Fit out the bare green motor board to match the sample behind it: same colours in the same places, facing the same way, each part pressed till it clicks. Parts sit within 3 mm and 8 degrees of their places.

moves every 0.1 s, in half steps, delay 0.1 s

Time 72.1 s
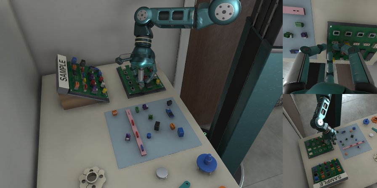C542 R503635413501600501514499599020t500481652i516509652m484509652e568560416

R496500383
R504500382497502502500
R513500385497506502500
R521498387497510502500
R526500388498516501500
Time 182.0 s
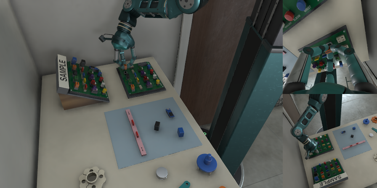C542 R484638450502600494567503574008t500487652i509505652m488507653e545557430

Rm512490492
R500500500503500501500m512490492
Rt499510496m512490493
Rt499510496m511490493
R499502498t499510495m511489492
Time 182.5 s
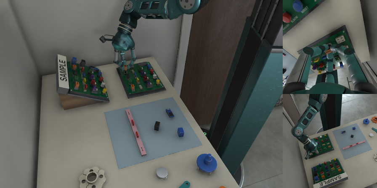C542 R484638450501600495567503574008t500487653i509505652m488507653e545557430

R499508498502500499500t499510495m512489492
R499514498t499510495m512489492
R499514498502500499500t499510495m512489492
R499512498t499510495m511489492
R500510500t499510495m511489492
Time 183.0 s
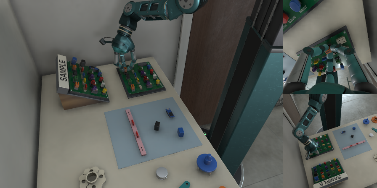C542 R484641450502600496567502574008t500487653i509505652m488507653e544557430

R501508502t499510495i493496496m511489492
R501506502t499510495m511489492
R500502500t499510495m511489492
Rt499510495m511489493
Rt499510495m511489493
Rt499510495m511489493
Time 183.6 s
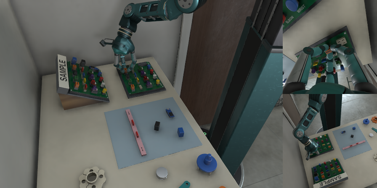C542 R484642450502600496568502574008t500487653i509505652m488507653e544557431

R500502500t499510495m512489492
R500504500t499510495m512489492
R500504500t499510495m511489492
Rt499510495m511489492
Rt499510495m511489492
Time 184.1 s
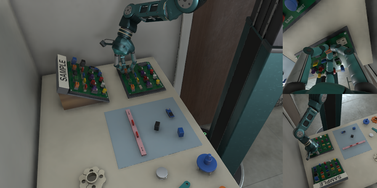C542 R484643450502600496567502574008t500487653i509505652m488507653e543557431

Rt499510495m511489493
Rt499507496i495497497m509492495
Rt500502499i498499499m503497498
Rt500499500i501500500m499500500
Rt500499500i501501500
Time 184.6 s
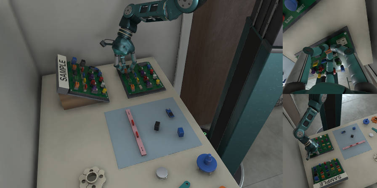C542 R484643450502600496567502574009t500486653i509505652m487507653e543557431

Rt500498500i502501500m499501500
Rt500498500i502501500m498501500
Rt500496500i506503500m496502499
hold
Rm498501499
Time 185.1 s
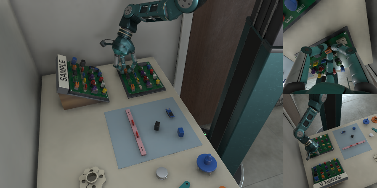C542 R484643450502600496567502574019t500481653i514508652m484509652e543557431

hold
R500498500i501501500
R499490498
R501482497t500504499i498499500m502499500
R502476496t500506499i496498500m503498500
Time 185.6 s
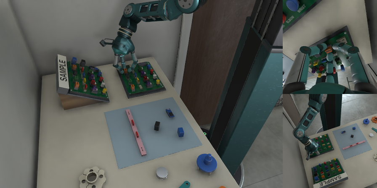C542 R484641450502600496567502574021t500481653i516509652m483510652e544557430

R502478496t500505500
R501488497503500501500t500504500i496498500m504498500
Rt500504500i496498500m504498500
R501500497503500501500t500505500i496498500
R501500497504500502500t500504500i496498500m504498500
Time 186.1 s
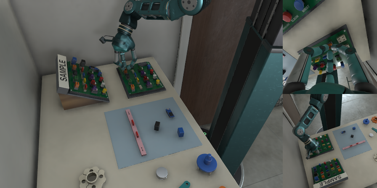C542 R484638449501600498568501574007t500489652i510506652m488507652e546558428

R502500496504500502500t500504500i496497500m504498500
R502500496504500502500t500505500i496497500m504498500
R499504498i496497500m504498500
R499510498m504498500
R500514500i496498498m502499499
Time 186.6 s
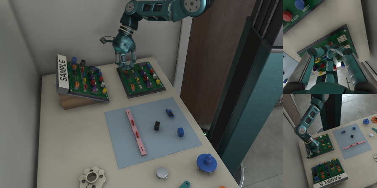C542 R484639449500600500568500574000t500493653i507504654m492505653e548558427

R502518499t500510495i488493493m510494494
R502522499t500520488i476486482m523487483
R501522497t500529480i466480469m533481471
Rt500529479i465480468m533481470
R502520499
Rt500528480
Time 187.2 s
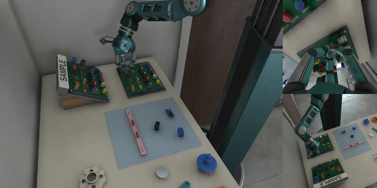C542 R484639449499600500568501574000t500495652i505503652m494503652e547558427

hold
R502516496501498497500i467481469m531482471
R504494484501490497500t500520486i475485479m523487480
R509472463499476498500t500503496i493496494m507496494
R512466431500454500500t500491500i506504500m494504500
R518478402500436500500t500491500i508505500m492504501
R520492390500426500500i507504501
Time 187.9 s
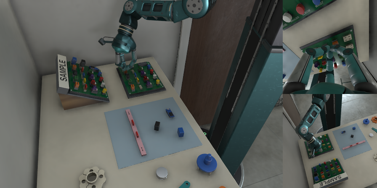C542 R486635439500600500549500587003t500490651i508505651m492505651e551559423

R517498389499422498500
R515500393499422498500
R514500395497422499500
R515500397497422499500
R517500396497422499500
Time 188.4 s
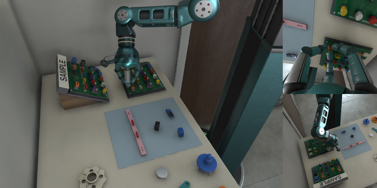C542 R490634411500600501483499599014t500485652i514508652m486508652e550559418

R518500393499422498500
R516500394499422498500
R515500393497422499500
R515500393497424499500
R515500393497426499500
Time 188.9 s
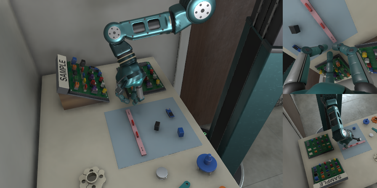C542 R495634384500600501424499565015t500485652i514508652m486508652e542557411

R516502399499430498500
R512508420499446498500
R510514444499464498500
R505514472497482499500
R500510491498492501500
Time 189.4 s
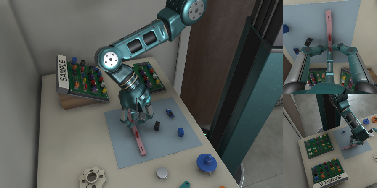C542 R498636364500600501403500523015t500485652i514508652m486508652e533553399

hold
hold
hold
hold
R503516498
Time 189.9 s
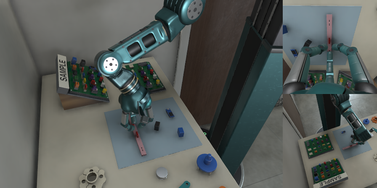C542 R498637364500600500402500521015t500485652i514508652m486508652e532553399

R504530495
R502536496
R501530497
R500526500
R500520500
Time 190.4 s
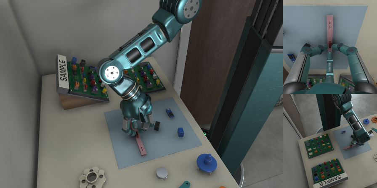C542 R499644363500600500402500521015t500485652i514508652m486508652e528550396

hold
R500504500
hold
Rt500502500i498499500m502499500
Rt500504500i496498500m504498500
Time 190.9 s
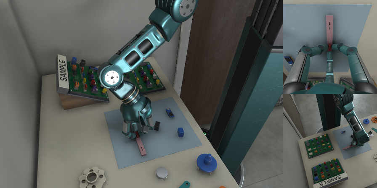C542 R498646363500600500402500521015t500485652i514508652m486508652e526549395

hold
Rt500504500i496497500m504497500
Rt500504501i499500500m504497500
Rt500499500m504497500
Rt500501499i498499499m501499499
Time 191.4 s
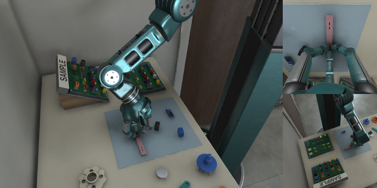C542 R498646363500600500402500521005t500489653i510506653m491505653e526549395

Rt500504498i493496497m505497497
Rt500508496i489494494m509495494
Rt500509496i488493493m511494493
hold
Rm509495494
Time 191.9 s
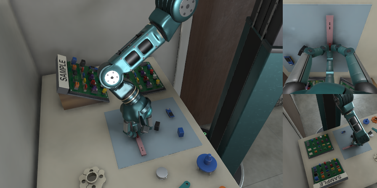C542 R498646363500600500402500521002t500490652i509505652m493504651e526549395

hold
Rm509495495
hold
R500496500t500510495i486492492m511493493
R499474503498500501500t500517490i478487484m520488485
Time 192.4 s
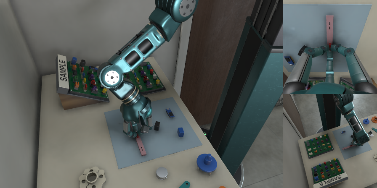C542 R498646363500600500402500521002t500490652i509505652m493504651e526549395

R500452509498500504500t500522486i473484478m525485480
R499442531497498506500
R497446564496494509500
R494462591497494511500
R491482606495496512500m523487481
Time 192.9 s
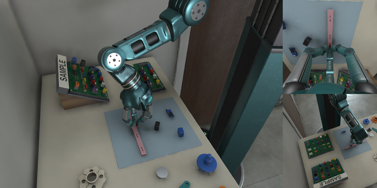C542 R498634371495600497402495519000t500491651i508505652m495503651e541557407

R492496611496498514500
R493500612497500515500
R493502612496502518500
R493502612498502522500
R493502612501504522500
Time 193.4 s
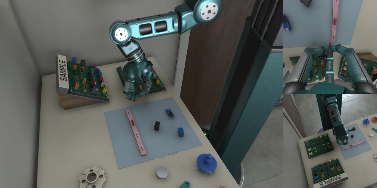C542 R495633399482598492403484519000t500491651i508505652m495503651e554560416

R493500612504506523500
R492500611506508519500
R493500610509506516500
R493502610510506510500
R494502611512504500500
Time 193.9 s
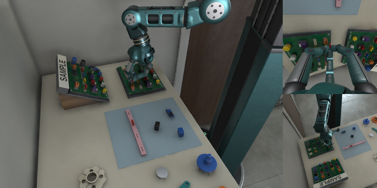C542 R493633427466594496408467523000t500491651i508505652m495503651e559560418

R495502609510502485500
R495504604503498469500t500522486i473484478m522487482
R495512584498498460500
R494522554493498460500
R499522526495498471500
